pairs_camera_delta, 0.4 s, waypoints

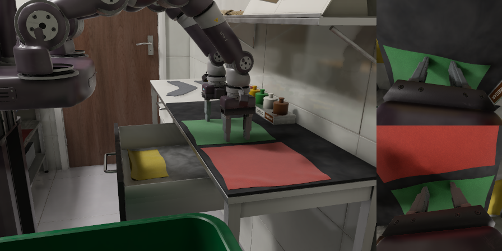R 148 31 1002, 1 95 31, -98 8 -20, 52. L 101 -30 1204, 0 95 31, 98 -6 21, 50. Base. Camera 1208, 0 -95 -31

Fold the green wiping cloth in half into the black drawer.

R: position x=+1 y=+6 z=+2 | L: position x=-1 y=+3 z=+2 grip=+1 | base forward=+0 left=+0 turn_left=+0.0
